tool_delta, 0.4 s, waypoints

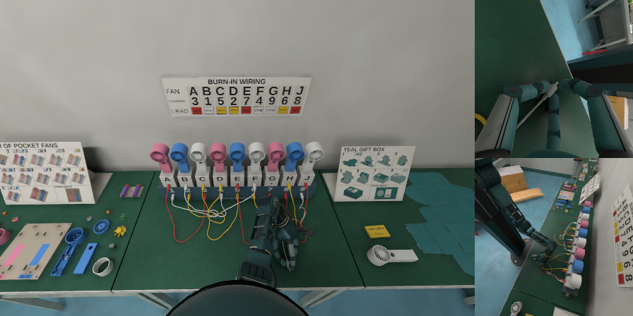R 195 797 226, 10 68 -73, -81 -36 -45, 20, tips 0 -17 151, 17 10 152, -15 9 152. Base. Head 0 46. Camera 817, 0 72 70, 100 0 0

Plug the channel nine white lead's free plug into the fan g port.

R498501503499500500480t500521490i473484483m526484483 B500500500
